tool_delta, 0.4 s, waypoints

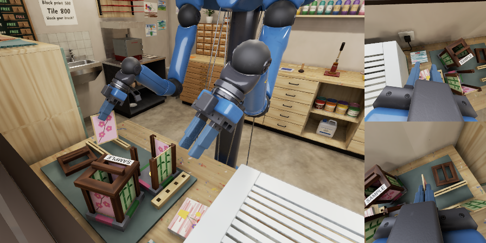R -312 345 659, -51 74 -44, -63 3 78, 6. L 18 251 335, -55 76 -33, -52 -1 85, 28. Base. Camera 590, 0 49 87, 100 0 0

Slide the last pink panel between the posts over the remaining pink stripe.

R513405461539500456494 L500500500 B500500500
